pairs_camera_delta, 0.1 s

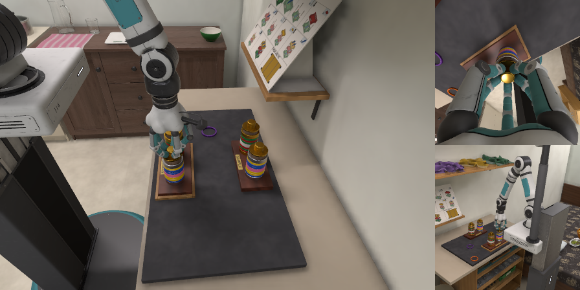R -127 10 697, -3 74 67, -98 10 -15, 25, tips 0 -20 147, 19 -6 146, 13 17 147, -12 17 147, -20 -6 147. Base. Camera 1464, 3 -74 -67

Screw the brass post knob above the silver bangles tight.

position x=+0 y=+0 z=+0 rotation rx=-0.1 ry=-0.3 rz=-0.3 grip=+5 thumb thumb_x=+0 thumb_y=-4 thumb_z=-1 index index_x=+4 index_y=-1 index_z=-1 middle middle_x=+2 middle_y=+3 middle_z=-1 ring ring_x=-3 ring_y=+3 ring_z=-1 little little_x=-3 little_y=-2 little_z=-1 | base forward=+0 left=+0 turn_left=+0.0
